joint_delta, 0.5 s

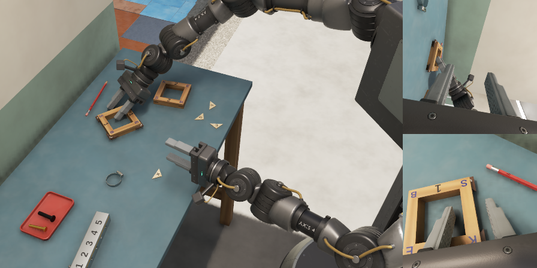R joints 67 63 -106 62 -4 9 -89, 650 -604 18, 74 11 -66, 15 -99 0, 46. L joints 40 -12 -73 63 13 -7 -56, 574 -293 124, 58 -81 -1, 0 -1 100, 46. Torso joints 761. Camera 814 457 1014, -27 -63 -73, -92 39 1

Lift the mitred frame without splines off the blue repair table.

R555552480586465465505503 L501501500505500496500500 T498
